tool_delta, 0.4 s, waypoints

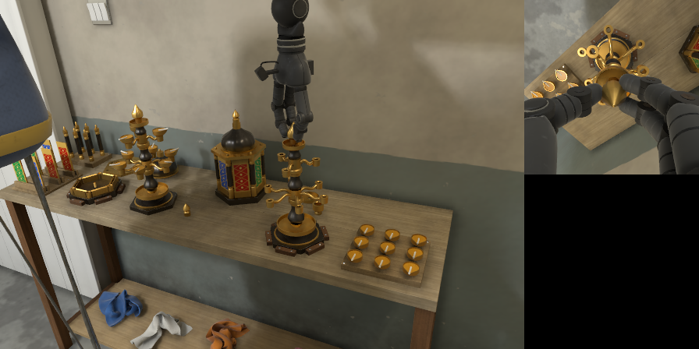R 53 345 932, 0 100 0, -38 0 93, 17, tips 0 -21 176, 15 18 177, -15 20 178. Camera 643, -3 44 90, 100 6 0

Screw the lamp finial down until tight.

R500501500499500589485t500521491i500484494m500482493
